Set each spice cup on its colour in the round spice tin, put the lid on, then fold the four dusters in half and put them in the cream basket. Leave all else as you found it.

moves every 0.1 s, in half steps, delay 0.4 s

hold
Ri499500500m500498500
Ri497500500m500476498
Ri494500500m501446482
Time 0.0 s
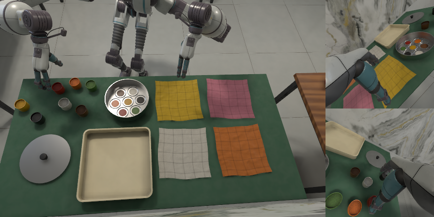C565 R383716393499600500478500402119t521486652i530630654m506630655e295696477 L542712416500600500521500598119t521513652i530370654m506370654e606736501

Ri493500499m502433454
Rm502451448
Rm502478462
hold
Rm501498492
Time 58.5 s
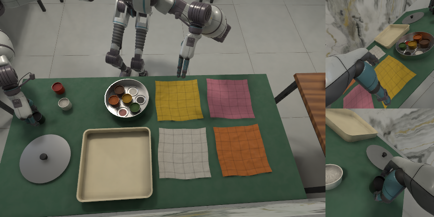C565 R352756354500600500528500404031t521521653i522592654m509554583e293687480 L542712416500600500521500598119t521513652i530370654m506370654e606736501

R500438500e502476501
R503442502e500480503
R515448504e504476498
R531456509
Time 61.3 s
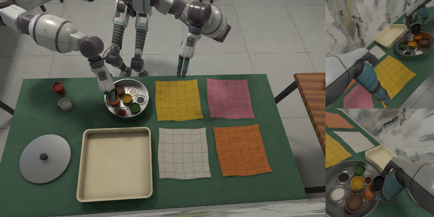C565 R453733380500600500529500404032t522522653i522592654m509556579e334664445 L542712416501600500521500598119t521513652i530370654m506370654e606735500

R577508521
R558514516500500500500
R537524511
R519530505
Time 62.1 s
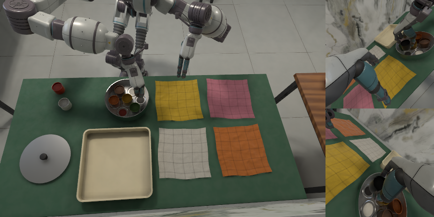C565 R485737389500600500529500404032t522522653i522592654m509556579e363664433 L542712416500600500521500598119t521513652i530370654m506370654e606736501

R500524500
R500516500
R500508500
hold
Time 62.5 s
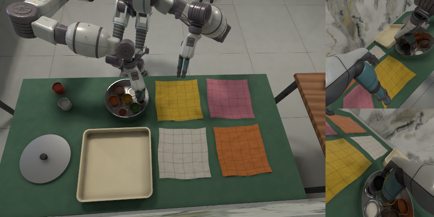C565 R485745389500600500529500404032t522522653i522592654m509556579e364668432 L542712416500600500521500598119t521513652i530370654m506370654e606736501

hold
hold
R500502500
R498506499
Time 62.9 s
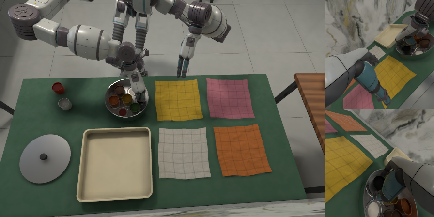C565 R485748389500600500529500404032t522522653i522592654m509556579e364671431 L542712416500600500521500598119t521513652i530370654m506370654e606736501

R497514498
R497518498
R498518496
R500516497
R500516500
R500516500
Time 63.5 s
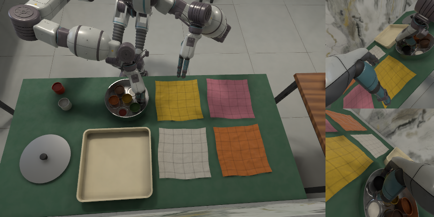C565 R485749388500600500529500404032t522522653i522592654m509556579e364672431 L542712416500600500521500598119t521513652i530370654m506370654e606736501

R500512500e503498500
R500508500e503498500
hold
Rt501510499i500491499
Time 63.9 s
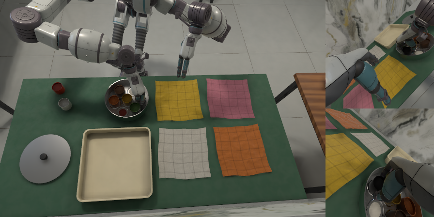C565 R485753388500600500529500404032t522522653i522592654m509556579e364674431 L542712416500600500521500598119t521513652i530370654m506370654e606736501

Rt500503500i500497500
Rt500499500i500501500
hold
Rt500499500
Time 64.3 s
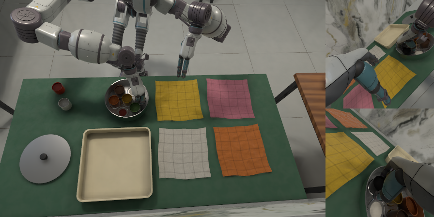C565 R485755388500600500529499404032t522522653i522592654m509556579e364675431 L542712416500600500521500598119t521513652i530370654m506370654e606736501

Rt500499500i500501500
Rt500497500i500503500
Rt500494500i500507500m500499504
Rt500495500i500505500m500500507
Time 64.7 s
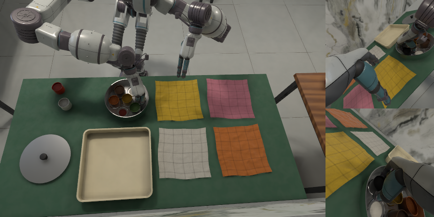C565 R485755388500600500529500404035t522520654i522594654m509556579e364675431 L542712416500600500521500598119t521513652i530370654m506370654e606736501

Rt500498500m500500507
Rm500500508
Rm500500507
Rt499500500m500499506
Rt499500500
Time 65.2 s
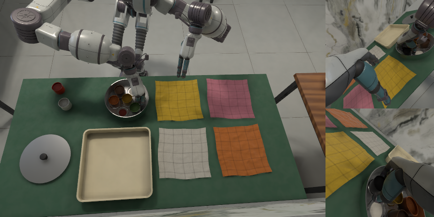C565 R485755388500600500529500404042t522515654i522600654m509555584e365675431 L542712416500600500521500598119t521513652i530370654m506370654e606736500

hold
hold
R500494500
R500484500
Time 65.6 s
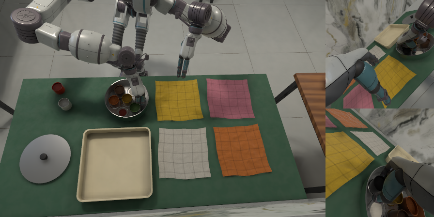C565 R485755388500600500529500404042t521515654i522600654m509554592e365675431 L542712416500600500521500598119t521513652i530370654m506370654e606736500

R500470500
R500460500
R499450502e498468506
R497442500e496460509
R487442500e484468511
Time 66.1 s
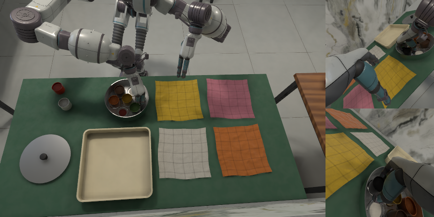C565 R485753388500600500529499404042t521515654i522600654m509554593e364674431 L542712416500600500521500598119t521513652i530370654m506370654e606736500

R473452502500498500500i500501500e469474514
R452468506502494501500e447480520
R434480508502490501500t500499500i500502500e431490525
R417488507500488500500e409498534
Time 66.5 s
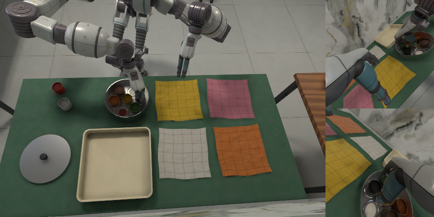C565 R484742388500600499529499404042t521515654i522600654m509554593e363668432 L542712416500600500521500598119t521513652i530370654m506370654e606736500

R404496510501488498500t500498500e401506540
R399500511501488498500i500501500e395508548
R400500509500486500500i499502500e403508552
R400500509502486501500t500499500e405512556
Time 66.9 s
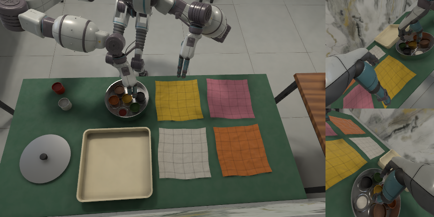C565 R473735389500600500534500406043t521515654i522601654m509554593e353664436 L542712416500600500521500598119t521513652i530370654m506370654e606736500

R400500509502486501500t500498500i500502500e412510559
R400500509502488501500e414512563
R402500510500488500500e419512567
R402500510501486498500t500498500i500501500e419510574
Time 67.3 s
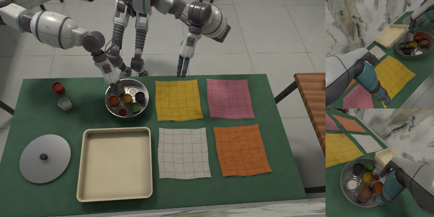C565 R451735392500600499544499410045t521513654i521603654m509554593e331665446 L542712416500600500521500598119t521513652i530370654m506370654e606736501

R400500509500486500500i500502500
R400500509502488501500
R402500510502488501500t500498500e439514574
R400500509502488501500i500501500e442514576
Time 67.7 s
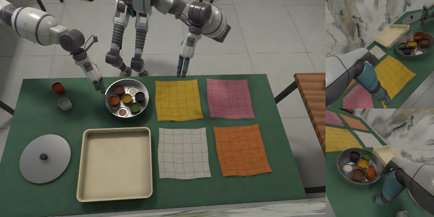C565 R433735394500600499551499414047t521512654i521604654m509554593e312668460 L542712416500600500521500598119t521513652i530370654m506370654e605736501

R400498509500486500500t500498500i500502500e447518576
R400500509500486500500e453518575
R402498510500488500500t500498500i500502500
R403504512502488501500
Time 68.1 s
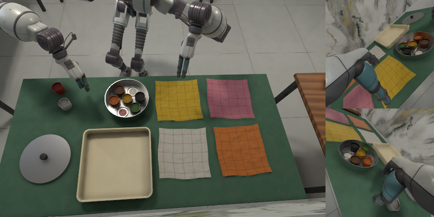C565 R408735397500600500560500420050t521510654i521606654m509554593e297671477 L542712416500600500521500598119t521513652i530370654m506370654e605736501

R407504510502488501500i500501500
R422512506502490501500e476514547
R441520505502492501500
R462524504
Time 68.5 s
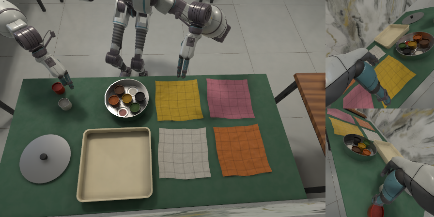C565 R389735399500600499567499426052t521509654i521608654m509554593e286676494 L542712416500600500521500598119t521513652i530370654m506370654e605736501

R482526501500498500500
R493524500
R497516500
R500508500
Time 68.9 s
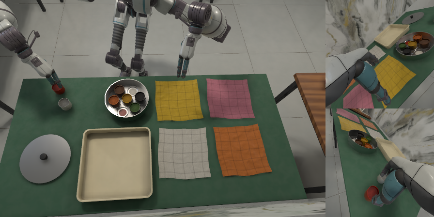C565 R371738401500600500573500432053t521508654i521608654m509554593e281680505 L542712416500600500521500598119t521513652i530370654m506370654e606736500

hold
hold
hold
R500504500
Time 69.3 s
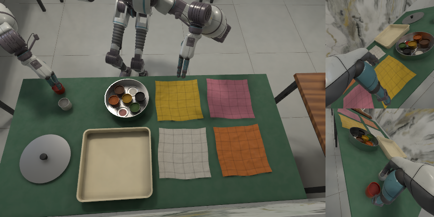C565 R370742401500600500573500432053t521508654i521608654m509554593e280682506 L542712416500600500521500598119t521513652i530370654m506370654e606736500

R500510500i500499500
R498518499t500501500i500497500
R498526499t501505500i501493500m500500498
R497534500500498500500t500502500i500498500m500500501e500506500
R497538500i500497500m499500500
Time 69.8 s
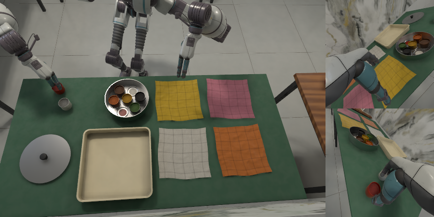C565 R370743401500600500573500432053t521508654i521608654m509554593e280683506 L542712416500600500521500598119t521513652i530370654m506370654e606736500

R497536498t500501500i499501500m500500501
R496534499t500500499
R498522499i500499500
R500512500t500501500i501500500
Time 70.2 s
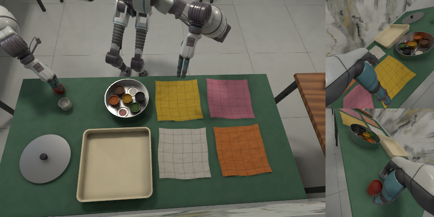C565 R369749401500600500574500433048t521510654i522604654m509554592e280684506 L542712416500600500521500598119t521513652i530370654m506370654e606736501

R500504500i501500500
Ri500501500
hold
hold
